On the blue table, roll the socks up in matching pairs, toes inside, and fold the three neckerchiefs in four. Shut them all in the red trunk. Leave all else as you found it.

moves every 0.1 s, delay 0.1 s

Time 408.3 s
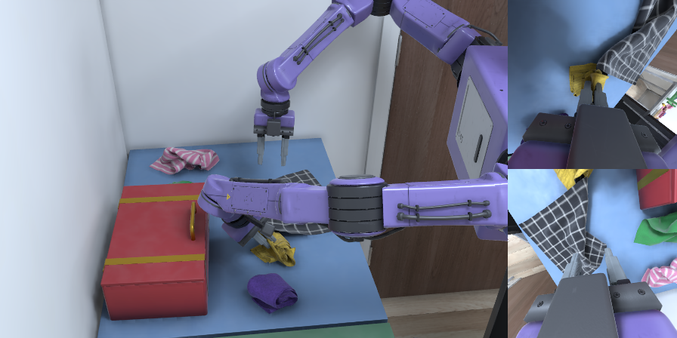C535 R509692533494598483400495508045e577602584 L506715487545584530570446547008e539635419

hold
hold
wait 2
L497500498498500504507
L494501497495500508517
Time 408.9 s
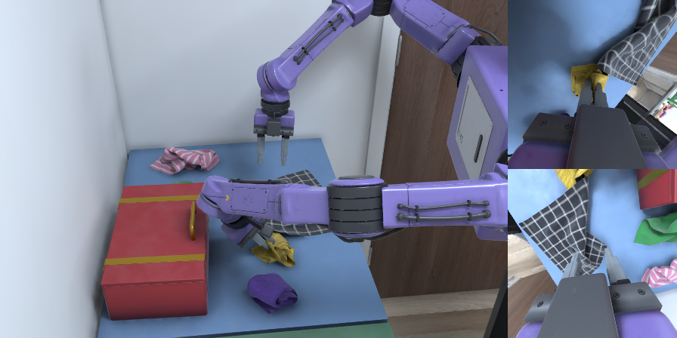C535 R509692533494598483400495508045e577602584 L506715487544584530570446547015e539635419

L492501495492500511500
L491501494491500512508
L490501493491500513500
L488501492491500514508e500484499
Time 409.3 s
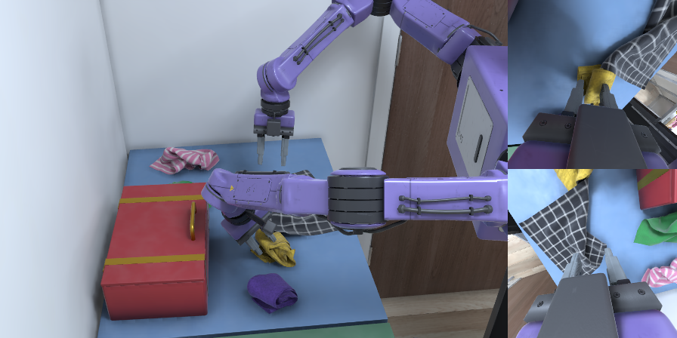C535 R509692533494598483400495508045e577602584 L503715485533592522576460551033e539629419

L487500492491500515500
L487500491490500514500
L490494493491500513500
L494487496492500512504
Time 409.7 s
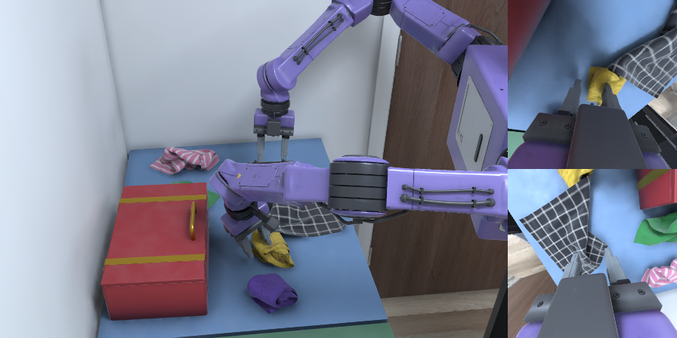C535 R509692533494598483400495508045e576602584 L499715482519597512581478554041e539624420

L496482498493500511500
L499480499493500511505
L505481501494500509500
L513483504494500508505
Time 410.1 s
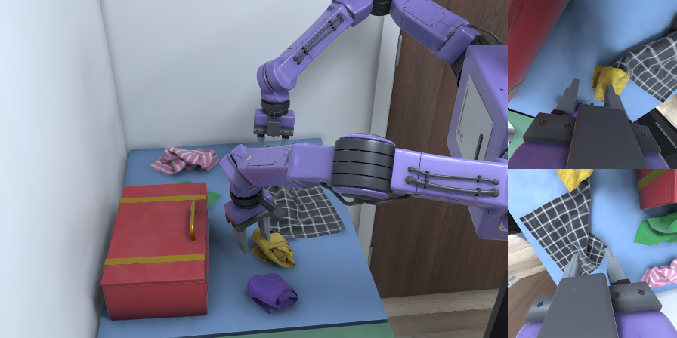C535 R509692533494598483400495508045e576602584 L498709482507600505583492556050e540615421

L518484506495500507500
L521484507495500506506
L522485507496500506500
L521486507496500505500
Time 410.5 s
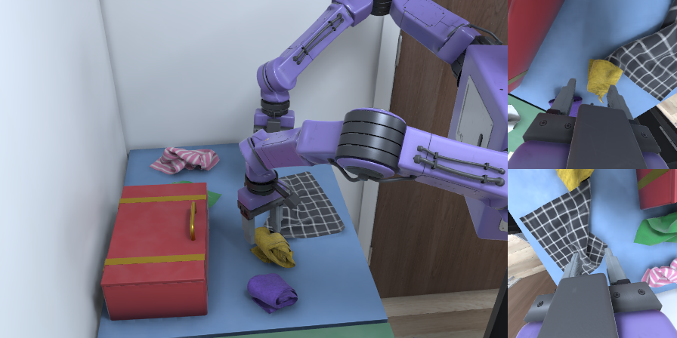C535 R509692533494598483400495508045e576602584 L504704484499600499583501556061e543606423

L515490505497500504500
hold
hold
Le499502497
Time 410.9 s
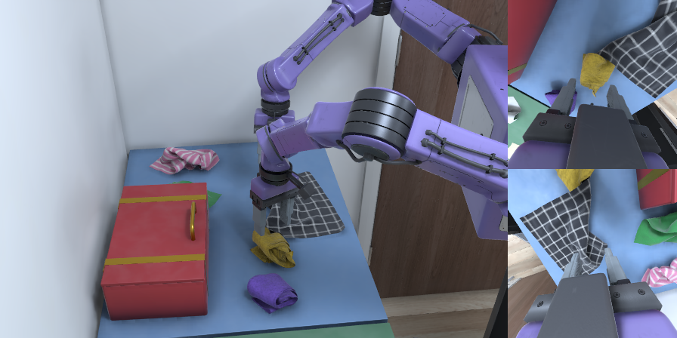C535 R509692533494598483400495508045e576602584 L508702485496600497583505556061e544602425

hold
hold
hold
hold
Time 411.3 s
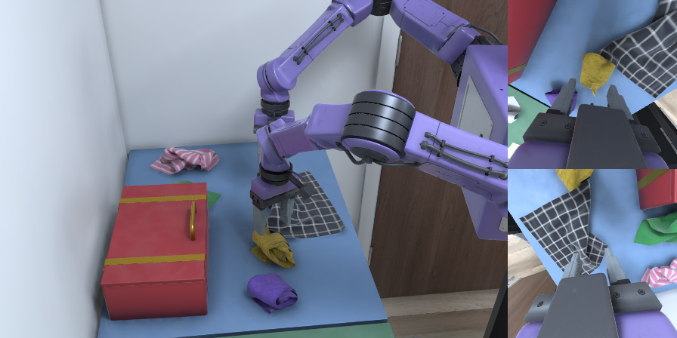C535 R509692533494598483400495508045e576602584 L508702485496600497583505556061e544602424

L502500499502493499503
L503501498504487499506
L503502497506481498500
L503502496507479498503
L503502496507478498500
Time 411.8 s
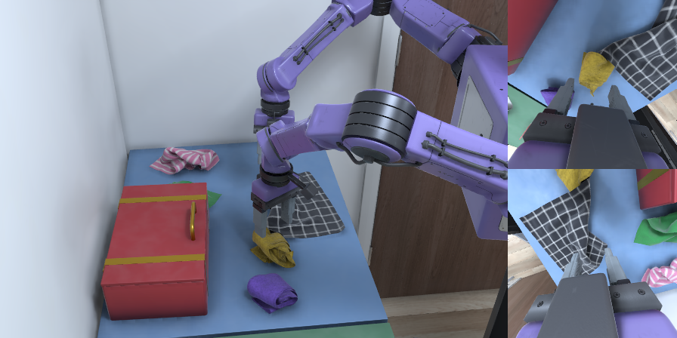C535 R509692533494598483400495508045e576602584 L509702485497600501575502567070e544601423

L503502497507479498503
L504503497507479498500
L504503497507479497503
L503502497507478497500e501497489
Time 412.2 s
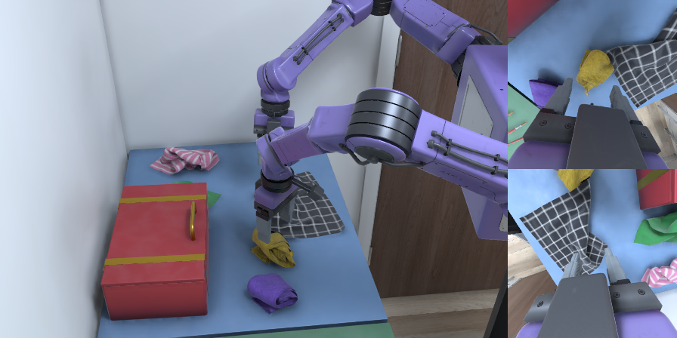C535 R509692533494598483400495508045e576602584 L510703484498600507559496580073e545600421

L503502496507478497503
L503502496507479498500
L503502496507479498503
L502502497506479498500
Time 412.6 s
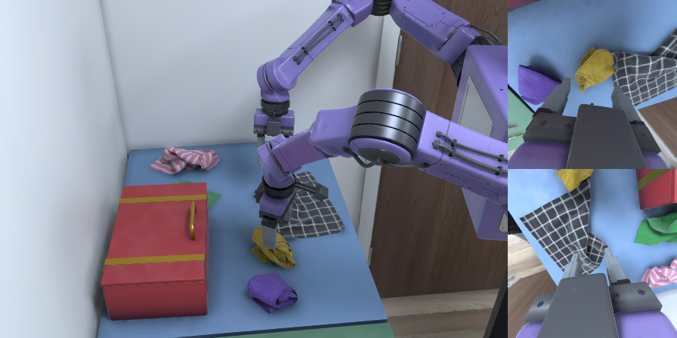C535 R509692533494598483400495508045e576602584 L511704483498599515535486593082e546598417

L502502497506479498503
L503503497507479498500
L502503496507479498503
L502502496507478498500
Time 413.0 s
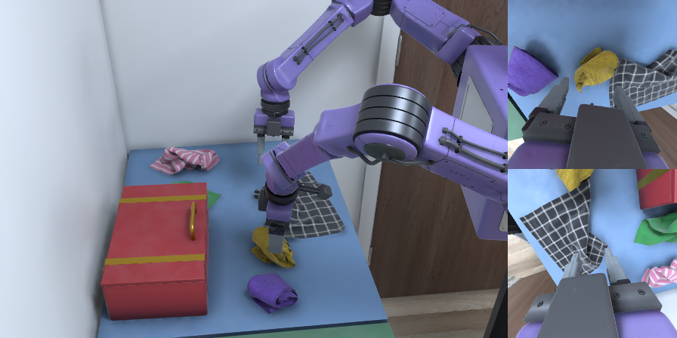C535 R509692533494598483400495508045e576602584 L511705482496598522513479597088e547595416

L502502496507478498503e504494496
L503502497507478498500
L502502496507479498504
L502502496507479497500
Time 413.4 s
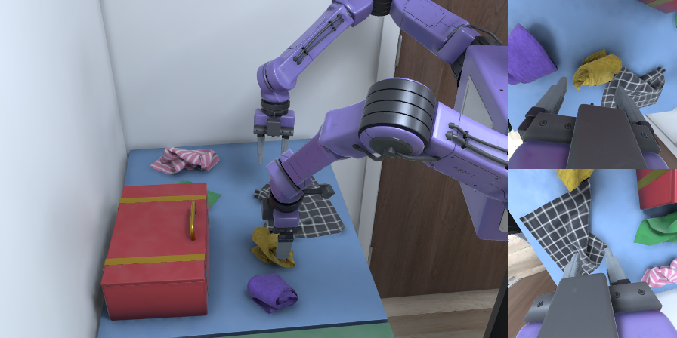C535 R509692533494598483400495508045e577602584 L512705480492596528489471595094e548593415

L501503496507480498500
L501510497508486499500
L501519498509492501500
L501526499511497503500
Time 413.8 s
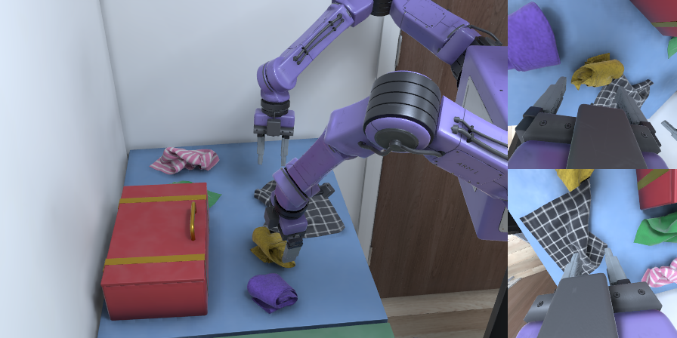C535 R509692533494598483400495508045e577602584 L512707479488593534470464588094e549593415

L501527499511499504500
L501520499
L500511499505500502500
hold
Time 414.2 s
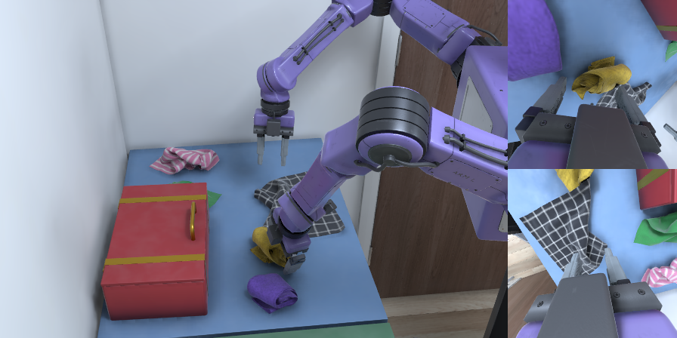C535 R509692533494598483400495508045e577602584 L513715479485589543470454584094e546598414

hold
hold
hold
L503500502
L504500504
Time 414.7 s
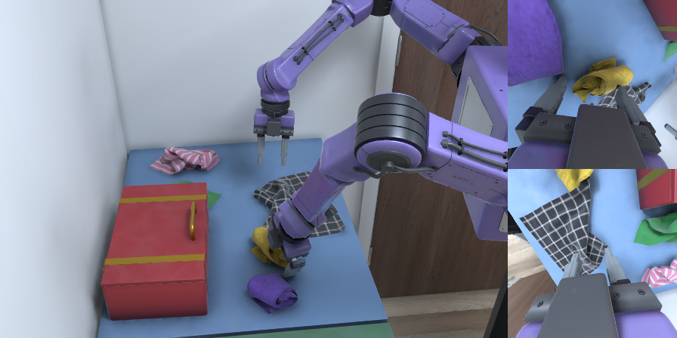C535 R509692533494598483400495508045e577602584 L513716479484588544470453583094e546598413

L503501508498500500500
L499501511497500499500
L496502513496500499500
L495502513495500498500
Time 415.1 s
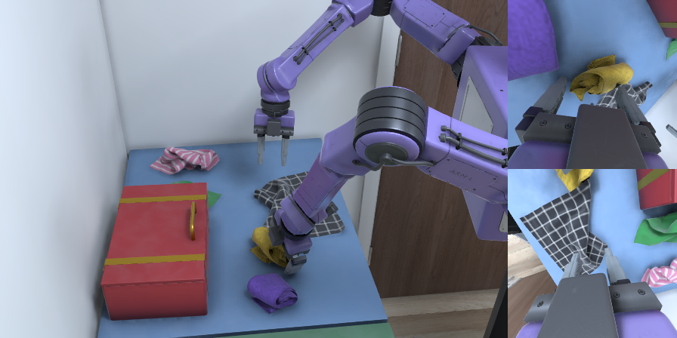C535 R509692533494598483400495508045e577602584 L513716482485589542470455584094e546598417

L496504510492500497500
L497506507488500495500
L498508504484500494500
L498508503483500494500
